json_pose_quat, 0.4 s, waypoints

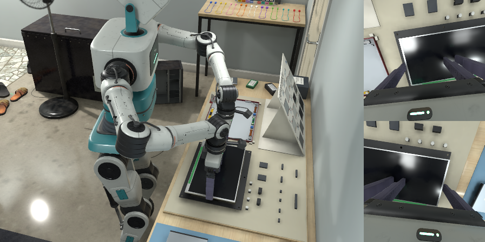R 401 -333 64, 1 6 -100, -17 -98 -6, 128. L 432 -156 65, -1 -7 -100, -18 -98 7, 128. Base. Camera 359 -1287 1003, -6 81 -58, 100 9 1
{"right": {"position": [0.401, -0.333, 0.064], "rotation": [0.031, -0.996, 0.086, -0.004], "gripper": 0.128}, "left": {"position": [0.432, -0.156, 0.065], "rotation": [0.034, 0.995, -0.089, 0.000], "gripper": 0.128}, "base": [0.000, 0.000, 0.000]}

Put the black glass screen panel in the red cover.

{"right": {"position": [0.404, -0.321, 0.081], "rotation": [0.034, -0.996, 0.084, -0.005]}, "left": {"position": [0.433, -0.148, 0.081], "rotation": [0.037, 0.995, -0.089, 0.000]}}
